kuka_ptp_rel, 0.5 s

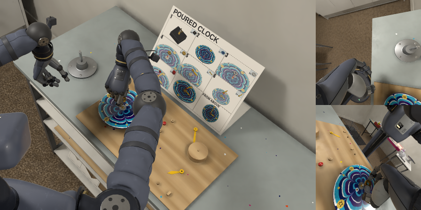R joints 86 13 -95 33 116 -115 -142, 582 -178 80, -3 1 -100, -97 25 3, 8, tips 18 30 106, 18 62 108, 6 45 63, -10 43 55, -22 42 51. L joints 88 17 -81 72 85 -99 139, 599 37 147, -5 -57 -82, -7 -81 58, 32, tips 15 -23 124, 24 -70 125, 6 -70 125, -10 -41 66, -22 -39 60. Torso joints 631. Base. Camera -191 -281 1112, 60 -2 -80, 5 -100 6

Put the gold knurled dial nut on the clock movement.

R: PTP_REL {A1 -0.35, A2 -0.68, A3 -1.77, A4 -0.21, A5 0.21, A6 0.60, A7 -2.32}
R: GRIP(0.0)
L: GRIP(32.3)
